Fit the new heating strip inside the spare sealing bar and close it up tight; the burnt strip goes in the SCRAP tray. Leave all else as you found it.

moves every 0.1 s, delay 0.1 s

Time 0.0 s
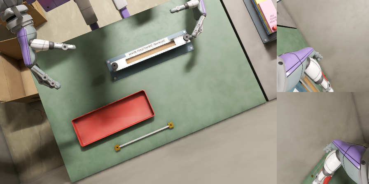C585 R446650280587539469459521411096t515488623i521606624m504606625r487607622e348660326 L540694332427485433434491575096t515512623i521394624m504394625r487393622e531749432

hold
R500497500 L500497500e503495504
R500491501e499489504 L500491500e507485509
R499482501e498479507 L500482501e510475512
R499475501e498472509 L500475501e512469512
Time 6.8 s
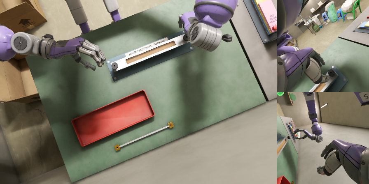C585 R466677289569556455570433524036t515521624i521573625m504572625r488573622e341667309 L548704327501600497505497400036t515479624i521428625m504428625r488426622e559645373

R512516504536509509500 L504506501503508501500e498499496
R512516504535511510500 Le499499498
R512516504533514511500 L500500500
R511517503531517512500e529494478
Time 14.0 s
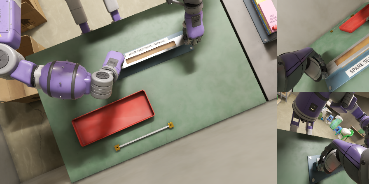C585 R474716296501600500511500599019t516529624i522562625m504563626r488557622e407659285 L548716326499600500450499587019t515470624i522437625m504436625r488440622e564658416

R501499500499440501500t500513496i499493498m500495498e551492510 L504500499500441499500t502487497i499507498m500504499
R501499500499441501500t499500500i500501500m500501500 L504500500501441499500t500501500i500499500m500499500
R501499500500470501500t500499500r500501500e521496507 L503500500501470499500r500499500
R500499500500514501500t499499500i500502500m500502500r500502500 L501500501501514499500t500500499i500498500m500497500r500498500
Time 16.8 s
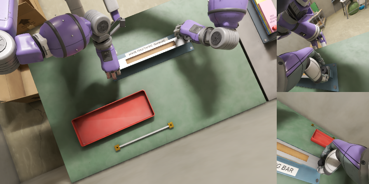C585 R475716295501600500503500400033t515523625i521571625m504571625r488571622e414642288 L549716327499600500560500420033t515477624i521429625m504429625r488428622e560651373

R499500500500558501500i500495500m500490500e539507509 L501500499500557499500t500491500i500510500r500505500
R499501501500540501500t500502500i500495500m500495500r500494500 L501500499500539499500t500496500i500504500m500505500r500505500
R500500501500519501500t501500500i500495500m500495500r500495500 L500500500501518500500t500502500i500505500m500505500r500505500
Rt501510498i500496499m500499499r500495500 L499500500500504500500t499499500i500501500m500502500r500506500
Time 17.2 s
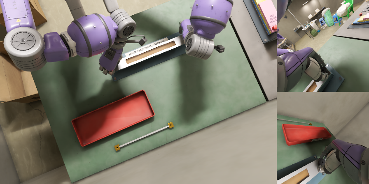C585 R475716295501600500440500420024t515526625i521565625m504564626r488565622e424645290 L550716326500600500498500400023t516473625i521436625m504435625r488434622e558649369

Rt502521494i499491497m500495498 Lt500490497i500506498m500501499r500506500
Rt503530489i499486494m500492496 L500500500t501478493i500510496m500503498
R500500500500498500500t502525491i499487495 L500500500500498500500
R500500500500481500500t501515495i500492497m500494497e492492499 L500500501500481500500t501482494i499510497e500500502
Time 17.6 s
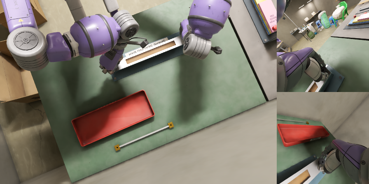C585 R475716295500600500439500420020t515529624i521563625m504564625r488561622e425645291 L549716326500600500497500400020t516472624i521437625m504436625r488440622e558649369

R500500500500459500500t500512496i500493498m501495498 L499500502500458500500t501483495m500504498
R500500500500445500500t500511497i500494498m501496498e466486494 L499500502500444500500t501482495i499511497m500505498
R500500500500442500500t500513497m501496499 L498500501500441500500i500510497e509506522
R500500501500442500500t500515496i499494498 L498500501500441500500t502483495m500504499
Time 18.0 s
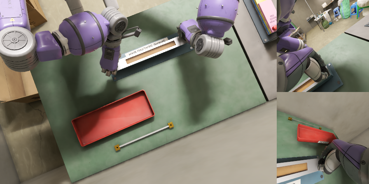C585 R475716295500600500493500400020t515528624i521563625m504564625r488560622e413640288 L549716327501600500552500415019t515471624i521437625m504436624r488441622e560651374

R500500501500441500500t500516495i499493498e443496495 L498500500499440501500i499509497e512504538
R500500501500440500500e442497499 L498500500499440501500t502484495
R499500500501441499500i500493498 L499500499500442500500
R499500500501447499500e461495506 L499500499500448500500
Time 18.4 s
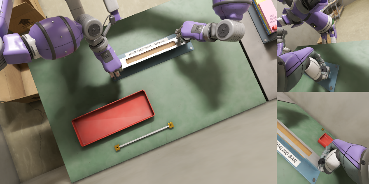C585 R475716296499600500570501428020t515529624i521563625m504564625r488560622e391638288 L549716327501600500599499484020t516471624i521437625m504436625r488441622e565653392

R499501500501456499500t500514496m500495498 L499500498499457500500
R500501500501460500500e495477508 L500500499499461501500t501485496m500503499
R500500500501465500500 L500500498499466501500
R500500499500471499500e504488504 L500500498500470500500
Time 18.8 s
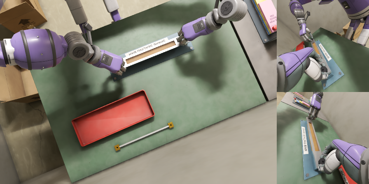C585 R475716296499600500599501483020t515529624i521563625m504565625r488560622e387631291 L548716327500600500590500544020t516471624i521437625m504436625r488441622e565655407

R501500499500475499500e493517495 L500500498500474500500
R501500499500475499500e487537490 L501500498500475500500
R501500499500473500500e490546489 L501500498500474500500
R500500499500466500500e495552490 L501501499500468499500
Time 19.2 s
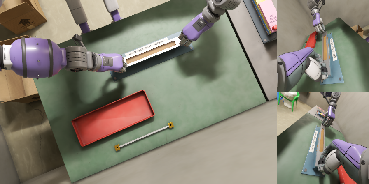C585 R475716296500600500598500520020t516528624i521563625m504564625r488560622e383642288 L548716327500600501567500574020t516471624i521437625m504436625r488441622e564657416

R500500499500459500500e507553491 L502501499500460499500
R500500500501455500500 L502501498500456499500
R500500499500455500500 L502501498500455500500
R500500499500454500500e536512496 L502501499500455500500
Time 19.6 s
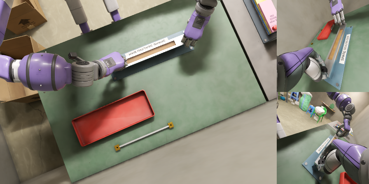C585 R474716296500600500572500569020t516528624i521563625m504564625r488560622e389658285 L548716326500600501518499598020t516471624i521437625m504436625r488441622e562660423

R500500499500452500500 L502500499500453500500
R500500499500451501500t498514496i499494498 L503500499500451500500
R500500499500448501500e549501503 L503500499499448499500
R500500500500444501500e553494506 L503500499499444499500
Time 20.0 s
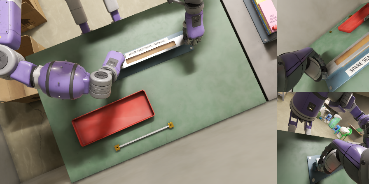C585 R474716296501600500514500599020t516529624i521563625m504564625r488560622e406660285 L548716326499600501453499588020t516471624i521437625m504435625r488441622e564658416

R501500500499441501500t499508498i500496499m500498499 L503500499500441500500t500492498i500505499m500502499e506483440
R501500499499442501500t500501500i501500500m500499500 L503500500500441500500t500499500i500501500m500501500
R501499500499461501500t500499500i500501500m500501500r500501500 L503500500500461499500t500501500i500499500m500499500r500499500
R500500501500505501500t500498500i500501500m500502500r500502500e498499499 L501500500501506499500i500498500m500498500r500498500
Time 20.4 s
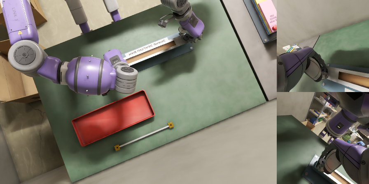C585 R474716295501600501439500579022t517528624i521564625m504564625r488560622e423659288 L549716326500600499404500528022t515473625i521437625m504436625r488441622e565653395

R499500501499541501500t499498500i500502500m500503500r500503500 L500500501501542500500t501500499i500497500m500497500r500497500e502508546
R499499501499557501500t499498500i500502500m500503500r500504500 L499501502501557501500t500500499i500496500m500496500r500496500
R500499501500557500500t500497500i500504500m500504500r500504500 L499500501500558501500t498503499i500495500m500496500r500492500
R500501501501554500500t500497500i500502500e453502494 L499501501500555501500i500495500r500490500
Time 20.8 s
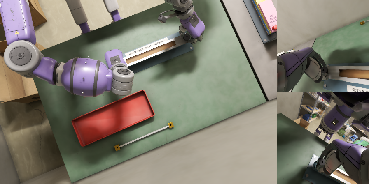C585 R475716296500600499489501599027t516525624i521567625m504567625r488564622e408659285 L549716326500600501432499573027t516475624i521433625m504432625r488437622e564658414

R500500500501550500500 L499500501499551500500m500498500
R500500500500548500500i500501500m500501500r500506500e458494500 L500499501499549501500r500496500
R500500500500546500500t499500500m500501500 L501499500499547501500
R500500500500545500500i500502500e463484505 L501499500499546501500
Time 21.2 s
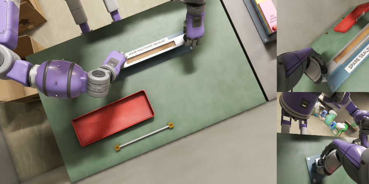C585 R475716296499600500557500582032t516523624i521569625m504570625r488569622e391657285 L548716327500600502498498600033t515478624i521429625m504430625r488428622e562660423

R500500500500544500500 L500499500499544501500
R501499500499544500500e480467507 L501499500499544501500e503496491
R501501500500541499500 L500500500499541501500
R501499500500535499500e498464508 L500499499499535500500e505493475
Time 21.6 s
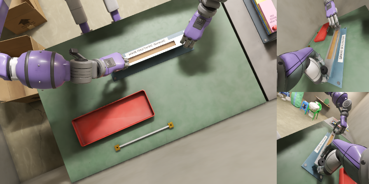C585 R475716296499600499594501533033t515523624i521571625m504571625r488572622e382645287 L548716327500600501556499583033t515478624i521429625m504429625r488428622e563659417

R500499500500531499500e505464508 L500499499499531500500
R500499501500529500500 L501500500500530500500
R500500501501531500500 L500501501501532500500
R501500500501535500500 L500500500500535500500
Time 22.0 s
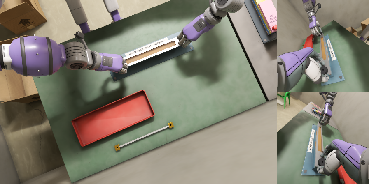C585 R475716296499600500599501490033t515523624i521571625m504571625r488572622e384636290 L548716327500600500587500549033t515478624i521429625m504429625r488428622e565656406

R501500498500537500500e508510495 L500500500500536500500e501494466
R502499498499543500500 L501500500500541499500
R502500499499551500500e535505494 L501500500500550499500
R501500499500556499500e548502497 L501501500500556500500e493495452
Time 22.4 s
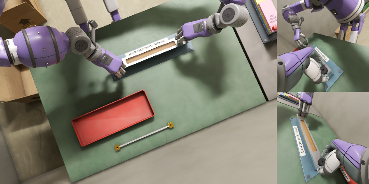C585 R475716296499600500578501438033t515523624i521571625m504571625r488572622e392639287 L549716327500600500600500495033t515478624i521429625m504429625r488428622e564654390

R501500498500559500500 L501500499500559500500
R500500498499560500500e558504503 L501500499500559499500e489494460
R500500500499560501500t500501500i500501500r500499500 L501501500501559499500r500501500
R499500500500559501500t500505500i500495500m500495500r500494500e548510508 L501500500501558499500t500495500i500505500m500505500r500505500e490494477
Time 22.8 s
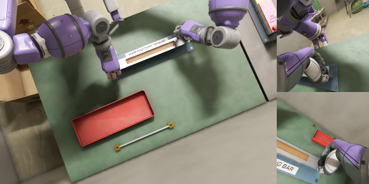C585 R475716295501600500507500400033t515523624i521571625m504571625r488572622e413641288 L549716327500600500564500423033t515478624i521429625m504429625r488428622e560652374

R499501500501560501500i500490500 L501500499500559499500t500490500i500510500m500509500
R499500500500544501500t500505500r500494500 L501500498500544499500t500497500i500501500m501500500r500505500
R500500501500521501500t500499500i500496500m500495500r500494500 L500500499500522500500t500493499i500502499m501500500r500504500
Rt500499500i500501500m500495500 Lt500489497i499503498m500501499
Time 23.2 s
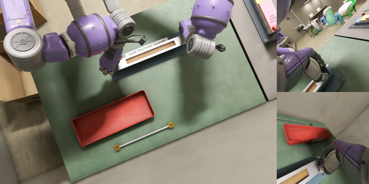C585 R475716295500600500444500417024t515525625i521563625m504566625r488566622e424645290 L549716327500600500503500400022t516473624i521436625m504435625r488433622e559651370

Rt500502500i500499500m500501500r500496500 Lt500487496i499506498m500503499r500502500
R500501501500500500500t501508498i499496499m500501499r500497500 Lt500487497i500506499m500504499r500502500
Rt501509498m500500499 Li500506499r500503500
R500500501500495500500 L499500502500494500500t500488497e501497500
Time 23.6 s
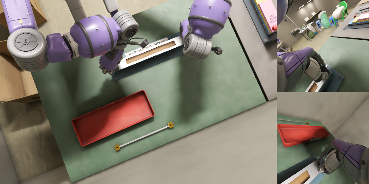C585 R475716295500600500440500420022t515527624i521563625m504565625r488560622e425646290 L549716326500600500497500400020t516470624i521436624m504435625r488437622e558651370

R500500500501475500500i500495499r500499500e486491497 L499500502500474500500t500487496i500506498m500504499
R500501501501454500500t500508499i500493499m500498500 L499500502500453500500
R500500501500444500500t500510498i500493498e462486493 L499500502500443500500
R500500501500441500500t500512497i500492497m500498499 L498501502500440500500
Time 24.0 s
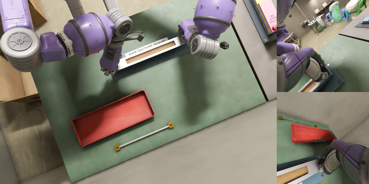C585 R475716295500600500479500402021t516528624i521563626m504564625r488559622e415642288 L549716327500600500539500408020t516471624i521437624m504435625r488439622e560652373

R499500501500441499500t500513496i500492497m501497499e447492495 L498500501500440500500i499505499e512504533
R499500501500441499500t500515496i500491497 L498500501500439501500
R499500501500441500500e445498501 L498500500500440501500e509502546
R499500501500442500500m500497499 L498500499499442500500
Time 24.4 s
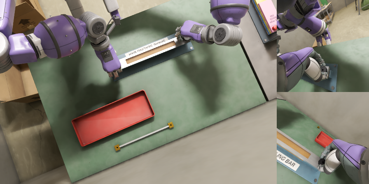C585 R475716296499600500558500419020t516528624i522562625m504564625r488559622e394640287 L549716327500600500595500469020t516471624i521437624m504435625r488439622e564654388

R499500500501450499500e464493506 L499500499499450500500
R499501500501457499500e483483508 L499500499499457501500
R499501500501463500500 L500500498500463501500
R499500499501467500500 L500500498500467500500
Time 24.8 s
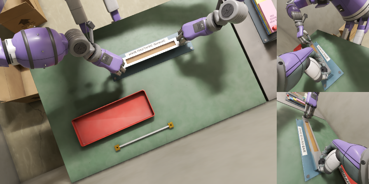C585 R475716296499600500597501474020t515529624i522562625m504564625r488559622e385634290 L548716327500600500593500536020t516471624i521437625m504435625r488439622e565656405

R500500498500471499500e498501500 L500500498499471500500
R501500498500473499500e491525493 L500500498499473500500
R500500499500474500500e489541490 L500500498500474500500
R500500499500470500500e493549490 L501500498500470500500
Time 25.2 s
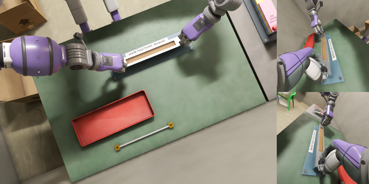C585 R475716296500600500599500514020t515528624i522562625m504564625r488559622e383640288 L548716327500600500571500570020t516471624i521437625m504435625r488439622e564658415

R500500499500462500500e500553491 L501501499500463499500
R500500499500456500500 L501501499500457499500
R500500499501454500500 L502501498500455500500
R500500499500454500500 L502501498500454500500t500486496i500507498m500504499r500501500
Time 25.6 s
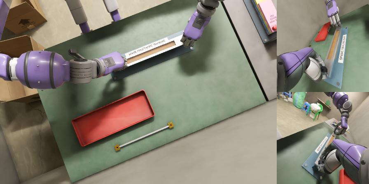C585 R474716296500600500578500563020t515528624i522562625m504564625r488559622e387657285 L548716327501600500526499597020t516471624i521436625m504435625r488439622e562660423

R500500499500453500500 L502501499500453500500
R501500499500452500500 L503500499500452500500
R501500499500451501500e547503501 L503500499500451500500
R501500499500446501500e552495504 L503500499500446500500e508487459
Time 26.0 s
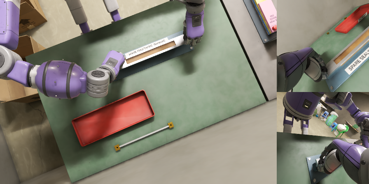C585 R474716296501600501523499597020t516528624i522562625m504564625r488559622e404661285 L548715326500600501461499592020t516470624i522436625m504435625r488440622e563659418

R501500499499443501500t499512497i499492498e550492508 L503500499500443500500t500489498i499506499
R501500499499440500500t500504499i500497499m500499499 L504500500500440499500t500496499i500502499m500502499
R501500500499445501500t500499500i500501500m500501500e540490511 L503500500500445499500t499500500i500499500m500499500
R501500501499481501500m500501500r500502500e515486505 L502501501500481499500t500500499i500498500m500498500r500498500
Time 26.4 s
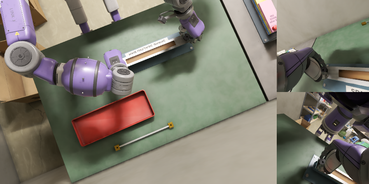C585 R474716295501600501446500584021t516527624i522563625m504564625r488559622e422658288 L548715326500600500407500536021t516472624i522437625m504435625r488440622e565652395

R501500501499526501500t499498500i500502500m500503500r500503500 L501501501501527500500t500500499i500497500m500497500r500497500
R500500501500552501500t499498500i500502500m500503500r500504500 L499501501501552501500t501500499i500497500m500496500r500496500
R499500501500559501500t499495500i500506500m500505500r500506500 L499501501501559501500t499501499i500497500m500496500r500496500
R500499500500555500500i499506500r500510500e450499493 L499500500499557500500t499501500
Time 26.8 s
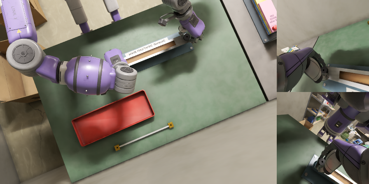C585 R475716296500600500479500598027t516524624i522566625m504567625r487562622e411658286 L549716326500600501425499566027t517474624i522434625m504432625r488436622e564656412

R500499500500552500500 L499500501499553500500
R500499500500549500500t499500500 L500500501499550501500i500499500r500498500
R500500500500547500500m500501501e457490502 L500499501500548501500t499501500i500498500r500494500
R500500500500545500500 L501499500499546501500
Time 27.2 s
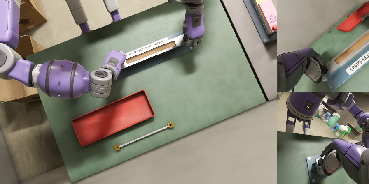C585 R475716296500600500550500587034t515522624i521571625m504570625r487571622e393655285 L548716326500600502488499599030t516476624i522432625m504430625r488434622e562660423

R500500500500546499500t500501500 L501499500499546501500t499501501i500498501
R500500500500545499500e475476507 L501500500499545501500e503498493
R501500500500543500500 L500499500499543501500m500499500
R501499500500538500500 L500499500499538501500e506493476
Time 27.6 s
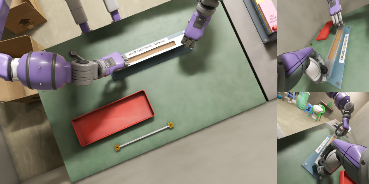C585 R475716296499600500592501539034t515523624i521571625m504571626r487571622e383645287 L548716327500600501550499586032t515477625i522429626m504430625r488428622e563659418

R501499500500532499500e501470507 L500499499499533500500
R500499501500530499500e500486504 L500500500500531500500t500501500e505492474
R500501501501532500500 L500501501501532500500
R501499499500535500500 L501499500500535499500
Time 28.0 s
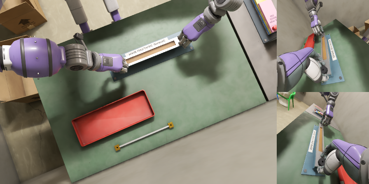C585 R475716296500600500600500494034t515523624i521571625m504571626r487571622e383638289 L548715327500600500585500553033t515477625i522429626m504429625r488428622e565656407

R502500499500537500500 L501501500500536499500
R502500499500541500500e518508495 L501500500500540500500e500492462
R502500498500549500500 L501500500500548500500
R501500498500557500500e546504495 L501500500500556500500
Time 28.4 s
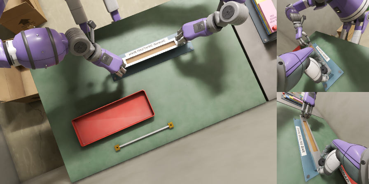C585 R475716296499600501582501443034t515523624i521571625m504571626r487571622e389641287 L549715327500600500600500502033t515478625i522429626m504429625r488428622e565653392

R501500499499560500500 L501501500500559500500
R500500499499559500500e558503502 L501500499500559499500e489495458
R500500499499559500500 L501501499500559499500
R499500499500560501500t500505500i500495500m500495500r500495500e550509507 L501500499500559499500t500494500i499506500m500504501r500505500e490493472
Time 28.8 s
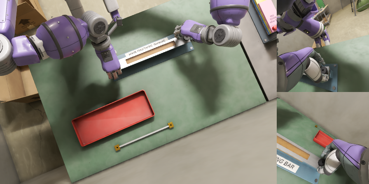C585 R476716295500600501524500403034t515523624i521571625m504571626r487571622e406643287 L549716327499600500576500435033t515478625i522429626m504429625r488428622e562652378

R499500500501558501500i500490500m500494500r500494500e543508509 L501501500501558499500m500509501
R499500501500551501500t500505500i500495500m500494500r500494500e536500511 L501499499500551499500t500494500i500506500m500507500r500505500
R499500501500529501500t501500500i500494500m500494500r500494500 L500500499500528499500t500499500i500505500m500506500r500505500
Rt501504499i500499499m500499499r500494500 L500500500t500495499i500503499m500501499r500507500
